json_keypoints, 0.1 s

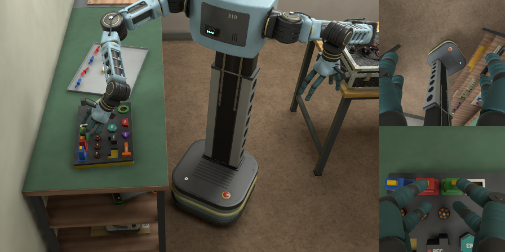R 601 -329 948, 32 -50 -81, -82 -57 2, 36, tips 18 -26 131, 19 27 131, -19 24 131, -19 -24 131. L 235 423 1173, 0 0 -100, 80 -60 0, 112, tips 19 66 131, 19 -66 131, -19 -66 131, -19 66 131. Base. Camera 1435 485 2046, -65 -30 -70, -45 89 3
{"right": {"points": [562.3, -268.9, 1044.4, 623.9, -312.7, 947.0, 577.6, -344.6, 948.3], "thumb": [18.4, -25.7, 130.8], "index": [18.6, 26.7, 131.3], "middle": [-18.6, 24.0, 130.9], "ring": [-18.6, -23.8, 130.8]}, "left": {"points": [235.9, 423.0, 1292.6, 287.9, 383.0, 1172.4, 182.9, 462.6, 1172.7], "thumb": [18.6, 66.1, 131.0], "index": [18.6, -66.1, 131.0], "middle": [-18.6, -66.1, 131.0], "ring": [-18.6, 66.1, 131.0]}, "base": [0.0, 0.0, 0.000]}

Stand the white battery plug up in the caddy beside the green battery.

{"right": {"points": [500.1, -332.4, 1064.1, 547.4, -353.1, 952.3, 502.8, -385.6, 953.1], "thumb": [18.4, -25.3, 130.9], "index": [18.6, 25.7, 131.4], "middle": [-18.6, 24.3, 130.8], "ring": [-18.6, -24.6, 131.0]}, "left": {"points": [235.0, 421.6, 1293.2, 287.2, 381.9, 1173.1, 182.2, 461.5, 1173.4]}, "base": [-0.1, 0.0, 0.000]}
